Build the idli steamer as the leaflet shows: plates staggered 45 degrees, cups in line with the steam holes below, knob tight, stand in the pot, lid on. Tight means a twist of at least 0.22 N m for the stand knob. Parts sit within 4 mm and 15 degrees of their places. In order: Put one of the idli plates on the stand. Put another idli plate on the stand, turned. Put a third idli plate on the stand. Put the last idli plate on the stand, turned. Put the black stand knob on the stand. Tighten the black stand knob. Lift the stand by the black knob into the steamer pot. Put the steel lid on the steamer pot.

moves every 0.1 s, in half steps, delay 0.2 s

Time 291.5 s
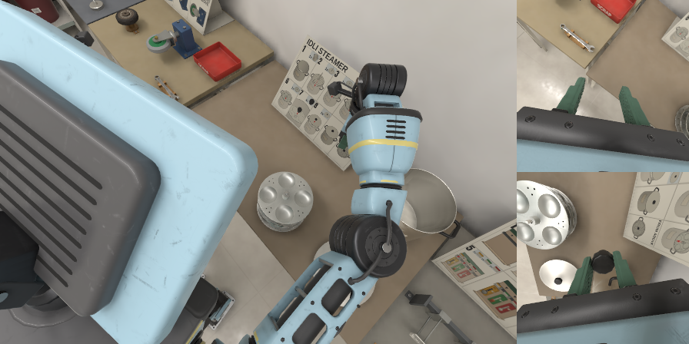C564 R568644345502600502550498587033e552605270 L417634381524581554592499461055e333616344

R500488500497500501500e430450521 L502484501497500501500e507482490
R502510501497500501500e446476525 L501504503496500503500e509502495
R501516503497500501500e475498515 L501512503
R502512501
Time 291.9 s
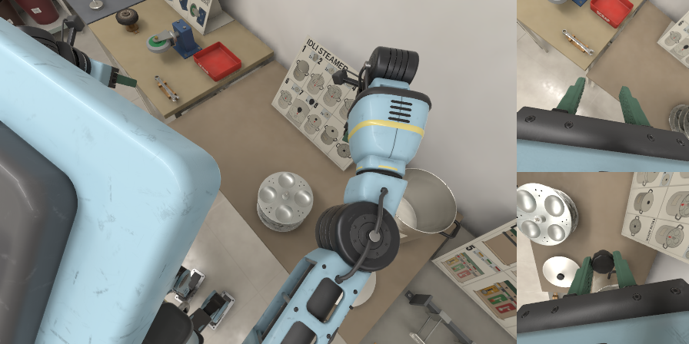C564 R568638345501600501550499587033e539594273 L418627382524581553592499460055e335612342

hold
hold
R490506493500484500500
R479514488500468500500
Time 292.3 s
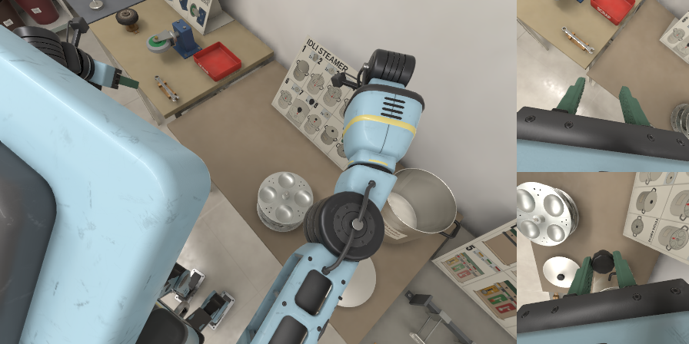C564 R568640345501600500550500587033e539595274 L418629382523582553592500460055e335614343

R474520481500454500500
R468522475499446502500
R462526473497442501500
R463524475500440500500
